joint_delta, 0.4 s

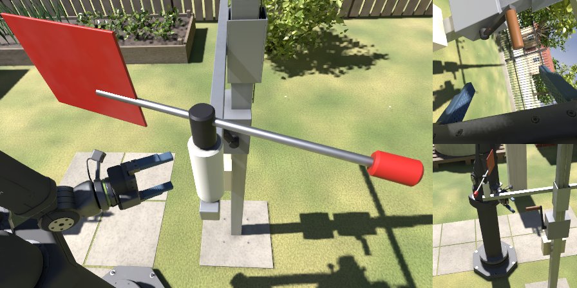R joints -73 23 145 -3 -69 -85, 131 398 986, 25 96 -15, 12 13 98, 110. Camera 467 276 1462, -51 42 -75, 67 74 -4

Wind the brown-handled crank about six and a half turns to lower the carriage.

R548525522453453504501
